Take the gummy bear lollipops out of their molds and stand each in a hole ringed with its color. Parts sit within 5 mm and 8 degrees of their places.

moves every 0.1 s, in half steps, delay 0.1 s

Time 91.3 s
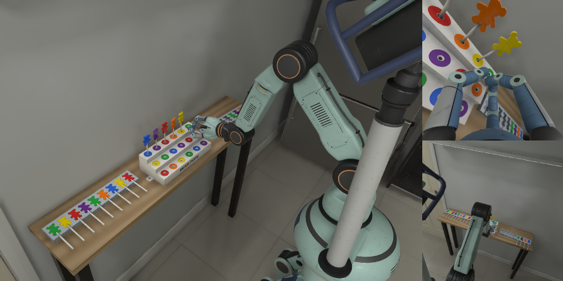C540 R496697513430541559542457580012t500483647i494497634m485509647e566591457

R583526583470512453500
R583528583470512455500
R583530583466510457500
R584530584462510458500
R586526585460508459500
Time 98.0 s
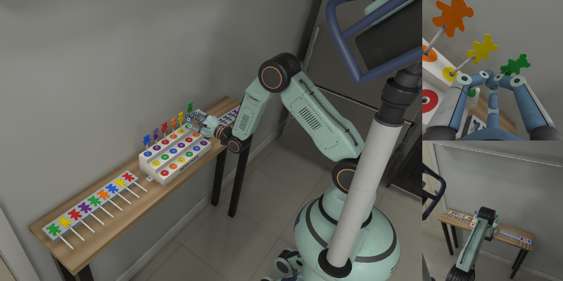C540 R490692520420501560555458572001t500493646i492498633m492507646e558608467

R500512500
R500512500
R502510499
R502512499
R500512500
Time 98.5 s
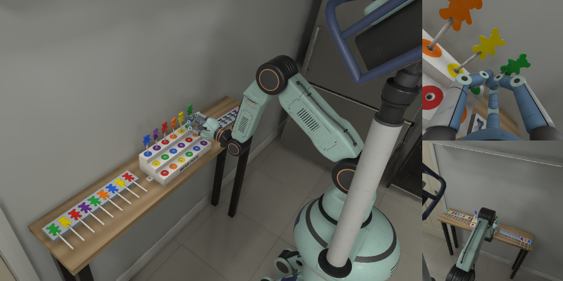C540 R490695520420501560555458572001t500493646i492498633m492507646e557610468

R498512501
R500510500
R500508500
hold
hold
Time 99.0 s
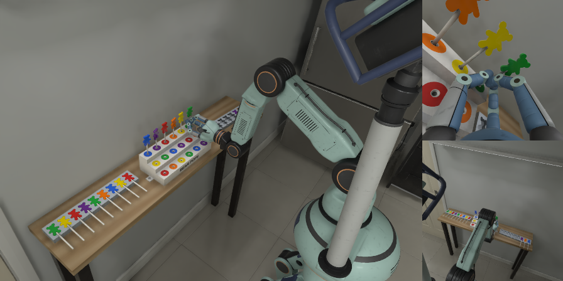C540 R490697520420501560555458572001t500493646i492498633m492507646e556613469

Rt500508495m507494495
Rt500491499m494504500
hold
Rt500491498m493504499
Rt500495501m494502501
Rt500498502m497500501
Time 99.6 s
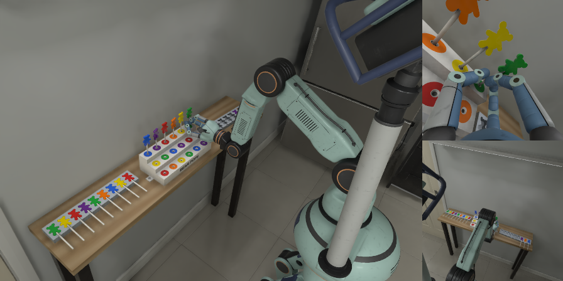C540 R490697520420501560555458572012t500484644i494496633m486510645e556613469

Rt500500502m500498501
Rt500501501m501498501
hold
hold
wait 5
R506498494498500497500
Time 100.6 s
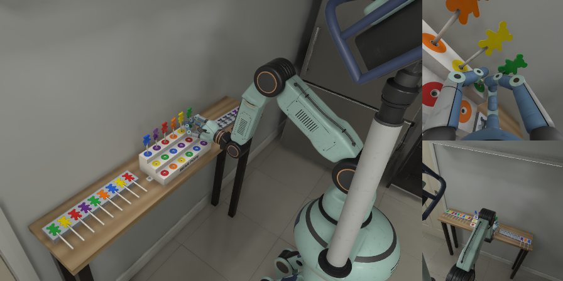C540 R490697520420501560555458572012t500483646i494496634m485509647e556613469

R514496489493500493500
R523490483488500484500
R532486483482500476500
R543490501483504468500
R556500529483508461500
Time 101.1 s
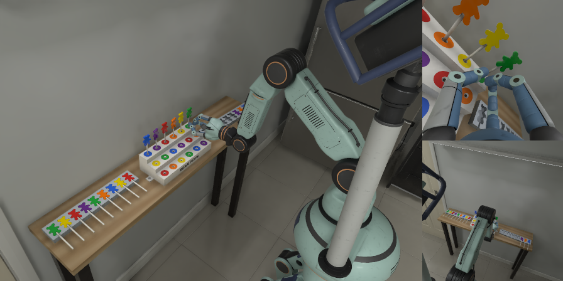C540 R497695517423521560548457577012t500483646i494496634m485509647e563599464

R568510556482514457500
R579516573482516457500
R582520581480516456500
R581522584478516457500
R581522584473516458500
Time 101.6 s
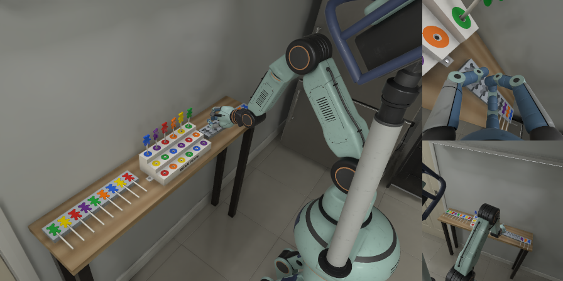C540 R518701537447558562540453579012t500483646i494496634m485509647e577589465

R579522580473514460500
R556516555479508473500
R531510530486504485500
R519504519491504489500
R521504518494504490500
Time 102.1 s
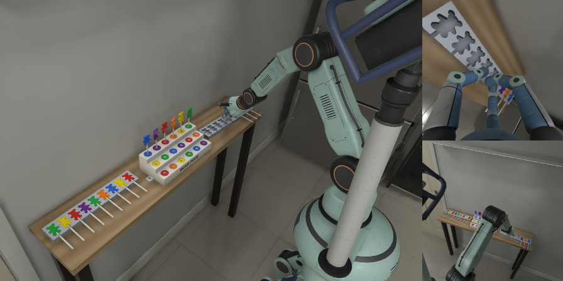C540 R532705550467578553536458583012t500483646i494496634m485509647e581589469

R523504521494504490500
R517504520493502493500
R515506517491502494500
R518506517491502494500
R520504521491502494500
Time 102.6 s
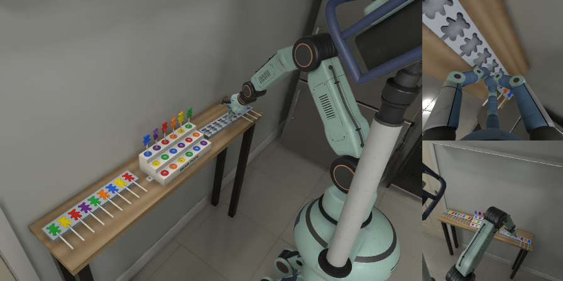C540 R536706554473583549535461585012t500483646i494496634m485509647e582591472

R537508536483502487500
R563516562469504477500
R583518583459504472500
R590518590455504474500
R584518582458502482500
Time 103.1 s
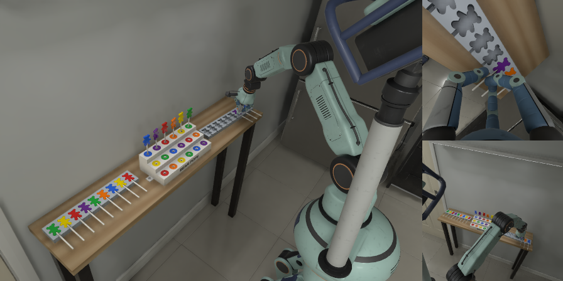C540 R552710569491596526532478592012t500483646i494496634m485509647e585600483

R573516567464498487500
R558516551473498491500
R538520535485498495500
R519514519493498497500
R507504507497500499500
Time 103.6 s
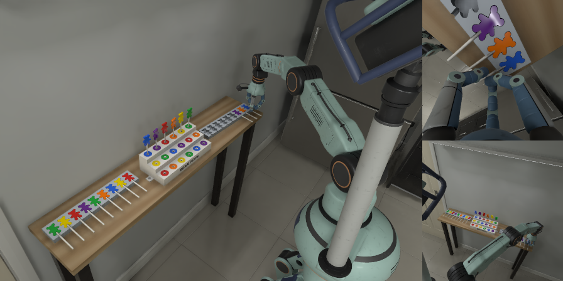C540 R568715583500600500530500595012t500483646i494496634m485509647e591630501

hold
R498500501
hold
R498508501
R498520501
R498526501
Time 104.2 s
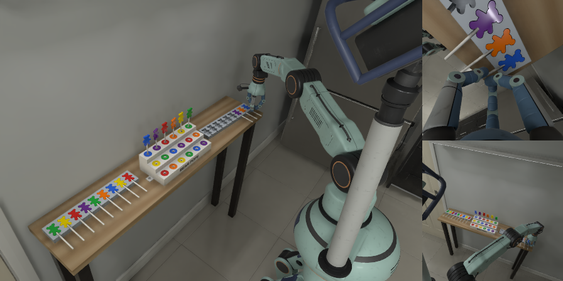C540 R568716583500600500530501595012t500483646i494496634m485509647e592634502

R498520501
R500512500
hold
hold
Rt500502500m502499500
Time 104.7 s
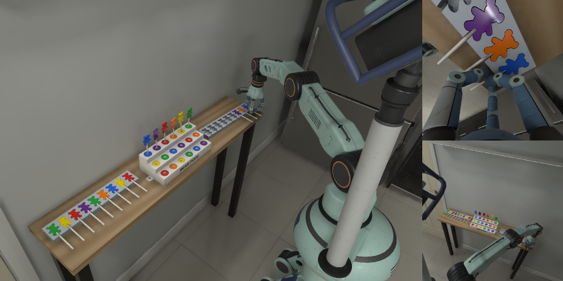C540 R568720583500600500530500595012t500483646i494496634m485509647e592637503

Rt500514497m510494496
Rm511494496
Rt500512497m510494496
Rm510493495
Rm510492494
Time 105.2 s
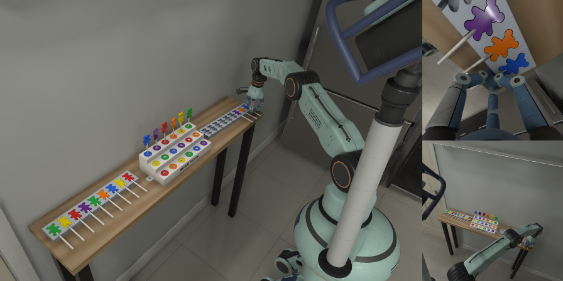C540 R568720583500600500530500595002t500491647i494498634m491507646e592636503

Rt500513493
hold
hold
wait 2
R500492500502500499500
R500482500
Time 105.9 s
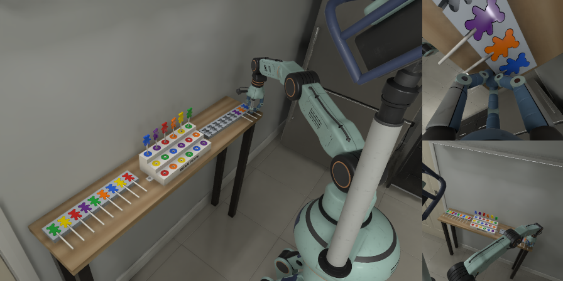C540 R568720584500600500530500595001t500493646i493499634m492507646e592636503

R500468500
R495460496501500502500
R472456470508500505500
R448458440514502508500
R430466414518502510500
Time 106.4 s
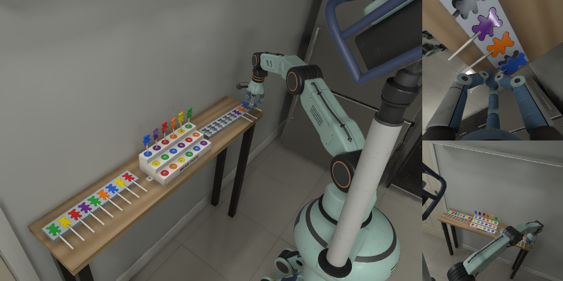C540 R565712582498600503530498595001t500493646i493499634m492508646e591626500

R421476403519498512500
R419482402521498515500
R419484402523498518500
R419484402527498521500
R421482403531498523500
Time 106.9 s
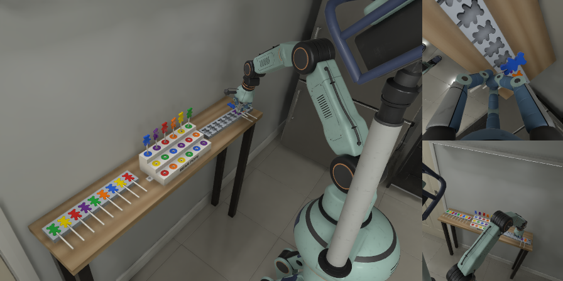C540 R544705557486596523531482593001t500493646i493499633m492508646e584596478

R419480402536498527500
R419478402536498532500
R418478403537498536500
R416478404538496538500
R415478407536494539500
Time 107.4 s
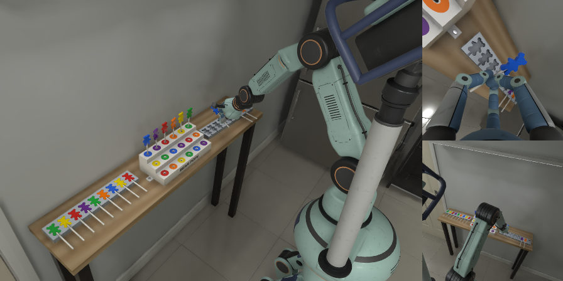C540 R522699532462577551537462585001t500493646i493499633m492508646e580583459

R415480407535492541500
R416486408534488543500
R414490408532486544500
R413494411528486541500
R414498412527486540500
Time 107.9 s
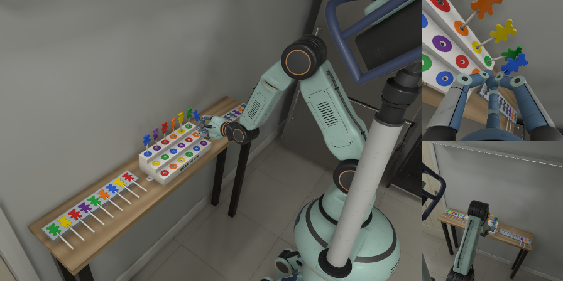C540 R497693504433534566549453574001t500493646i493499633m492508646e561591450

R419504421523486537500
R430510433519486533500
R444514452513490525500
R462514470508494516500
R480508487504496510500
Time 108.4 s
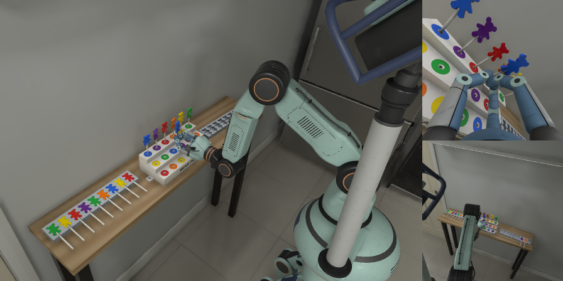C540 R478694486421502562554455571001t500493646i493499633m492508646e544608444

hold
hold
hold
hold
R502504499
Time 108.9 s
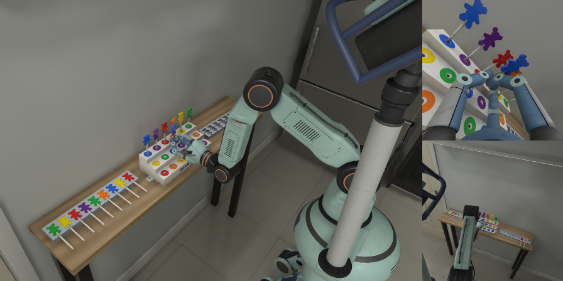C540 R477694484420499560555456572001t500493646i493499633m492508646e543610445

R502508499
R501510497
R500510500
R500512500
R500512500
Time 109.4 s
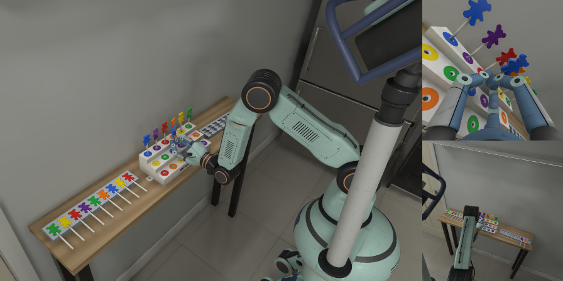C540 R477697484420499560555456572001t500493646i493499633m492508646e542612445

R500512500
R500510500
R500510500
R500512500
R500512500
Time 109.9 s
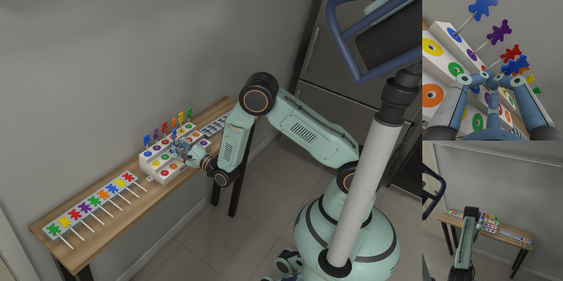C540 R477700484420499560555456572001t500493646i493499633m492508646e541614445

R500512500
R500510500
R500510500
hold
hold
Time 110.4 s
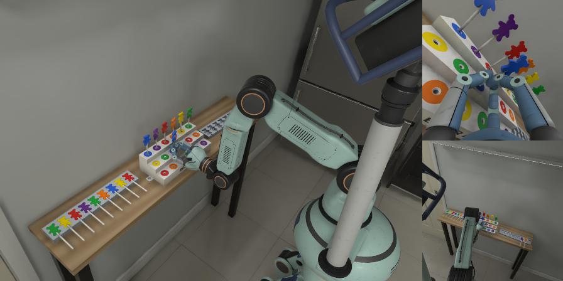C540 R477703484420499560555456572001t500493646i493499633m492508646e540617446

R500500500
hold
Rt500496499m494503500
Rt500492498m494504499
Rt500492498m494504499
Rt500492500m495503500
Rt500496502m498499501
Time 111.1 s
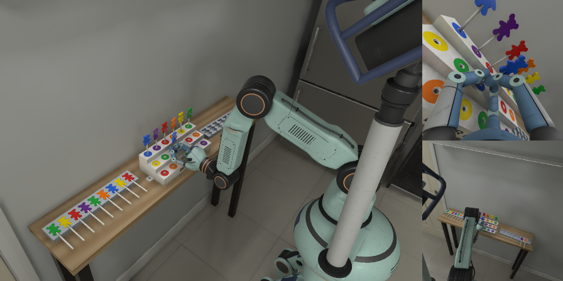C540 R477703484420499560555456572011t500485644i494496634m486511645e540617446

hold
Rm501498501
Rt500501501
Rm500499501
hold
Rm500499500
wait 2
R507498496496498498500
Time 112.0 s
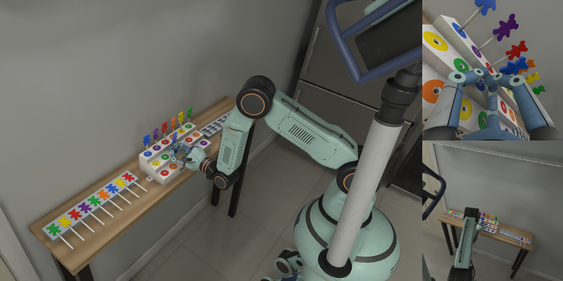C540 R477703484420499560555456572012t500483647i494496634m485509647e540617446

R512496490493498493500
R522490482488500484500
R533486481482502476500
R549488510482504471500
R559494545481508470500
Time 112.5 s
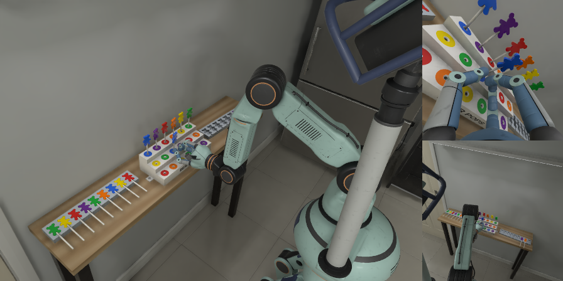C540 R483701481421517560549457576012t500483647i494496634m485509647e544607443

R568500575481512470500
R573506586481514470500
R574510591478516469500
R574510595477516467500
R573510594474512467500
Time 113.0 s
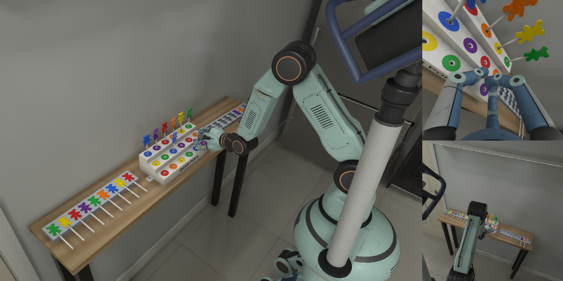C540 R504704505440551562545458579012t500483647i494496634m485509647e565589453

R573510594469510465500
R571512595466508465500
R570512593466506465500
R567512588467504466500
R564512583466502469500
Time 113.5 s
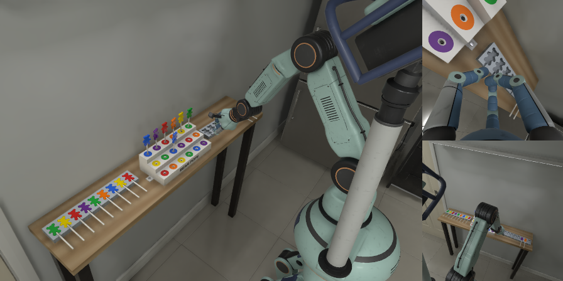C540 R524707530465582545538469587012t500483647i494496634m485509647e578586462

R565512584465498470500
R571512590462498470500
R576514594462498470500
R577514596466498472500
R568514590472498478500
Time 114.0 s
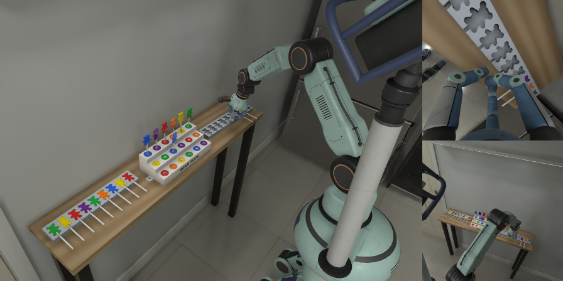C540 R543711554490598514530490595012t500483647i494496634m485509647e582601481

R560514580478498483500
R549516563484500489500
R534518543490502492500
R518516524
R506508510499500498500
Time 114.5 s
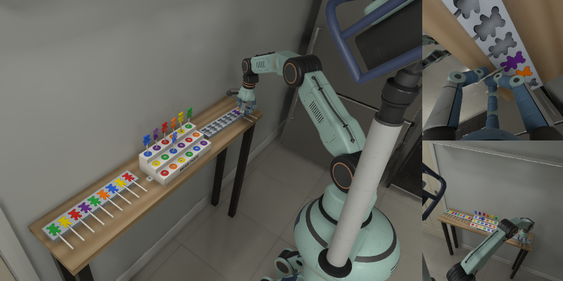C540 R555715569500600500530500595012t500483647i494496634m485509647e585619494

hold
hold
hold
hold
R498512501
R498524501500498500500
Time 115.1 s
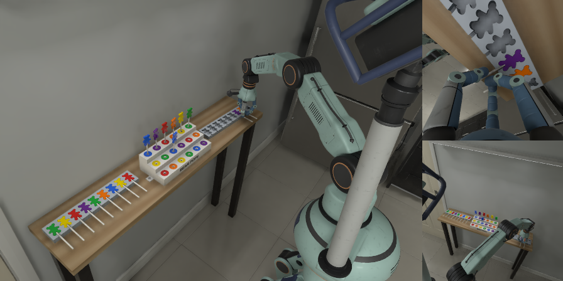C540 R555716569500600500530500595012t500483647i494496634m485509647e585620495

R498524501
R498518501
hold
hold
hold
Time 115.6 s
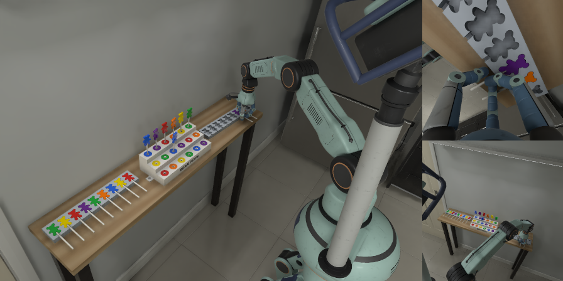C540 R555720569500600500529500596012t500483647i494496634m485509647e584623496

hold
Rt500510499m507496500
Rt500515496m510494496
Rt500514496m511494496
Rm512493493
R500500500m513492492
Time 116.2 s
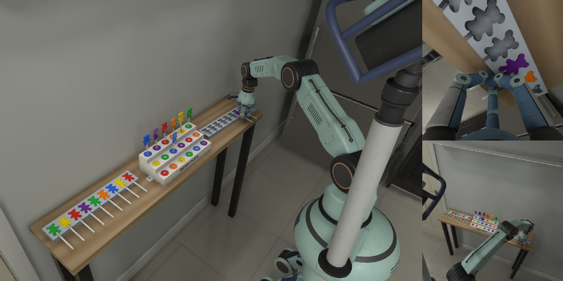C540 R555720569500600500529500596002t500492646i493498634m491506646e584623496

Rt500513493
hold
Rm511491492
hold
hold
R501492502502500499500
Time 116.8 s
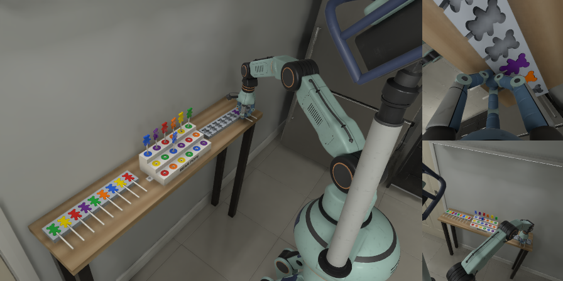C540 R555720569500600500529500596001t500493646i493498633m492507646e584623496

R501482502
R500468500
R497460495503502501500
R480454475517504508500
R458452448532504518500
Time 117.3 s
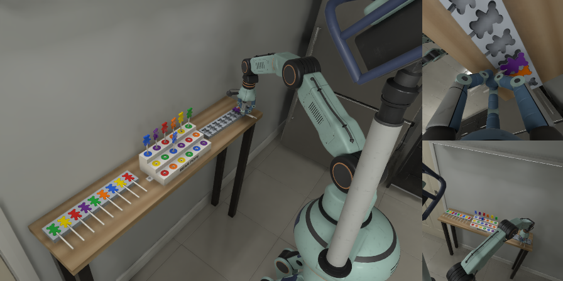C540 R554713569499600503530497595001t500493646i493499633m492507646e584613491

R439458422541502524500
R426470409545502526500
R421476403545500531500
R422480402542496533500
R423482404541496536500
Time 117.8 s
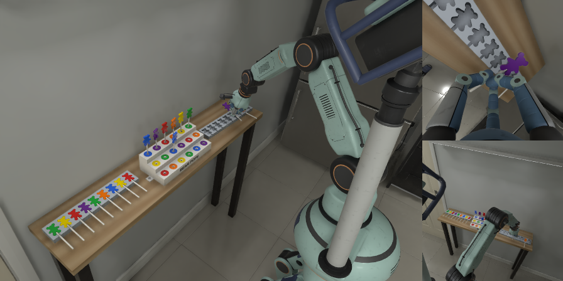C540 R537704550478590537535471589001t500493646i493499633m492507646e583590471

R422480405540494537500
R417478406536492539500
R418480407536488539500
R418482410535486541500
R415484409532486544500
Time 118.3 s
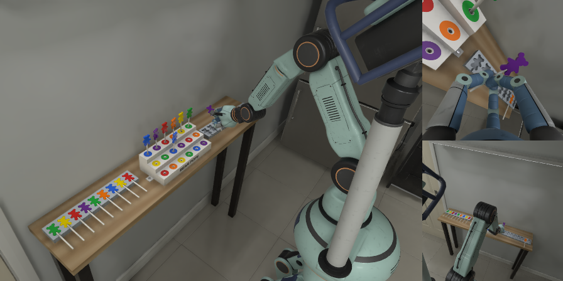C540 R514697522446555564544454577001t500493646i493498633m492507646e573585456

R414488412529484546500
R412492413529482546500
R419498423525484543500
R428502434521486537500
R445508454515488528500
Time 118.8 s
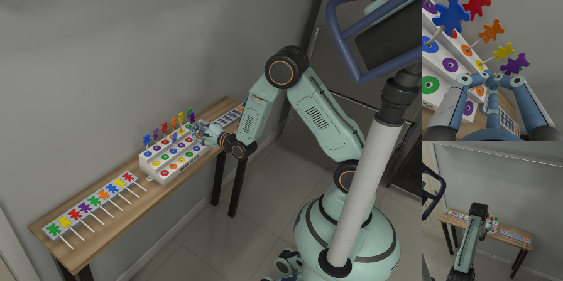C540 R491693499424513564552454572001t500493646i493498633m492507646e553602453

R461512472510492520500
R479510489
R493504497502498503500
hold
hold
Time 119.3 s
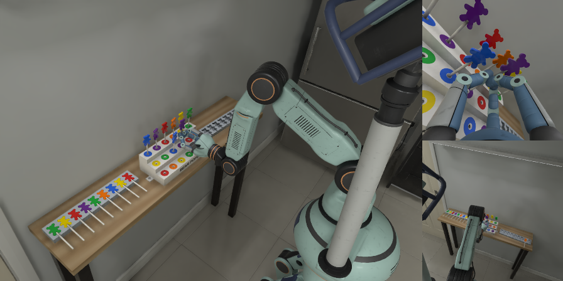C540 R484694494420499560554456572001t500493646i493498633m492507646e547609452

hold
hold
hold
R499502503
hold
hold
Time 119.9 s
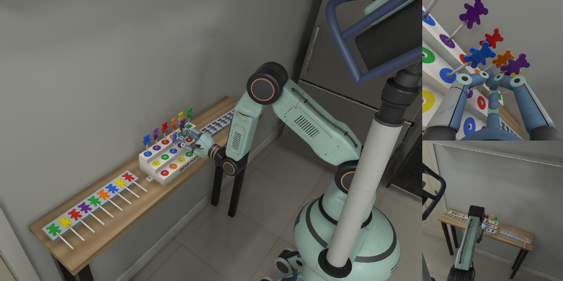C540 R484695494420499560554456572001t500493646i493498633m492507646e547609453

hold
R499500498
R499504498
R501508497498500501500
R501510497
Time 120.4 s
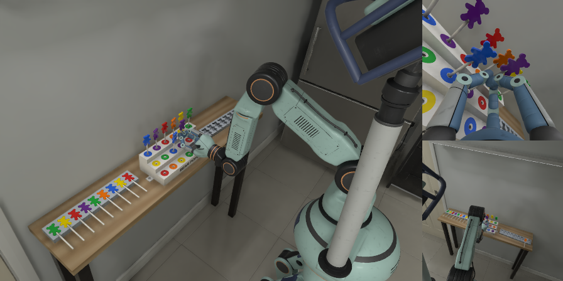C540 R484695494420499560554457572001t500493646i493498633m492507646e547610453

R500512500
R500512500
R500512500
R500512500
R500510500
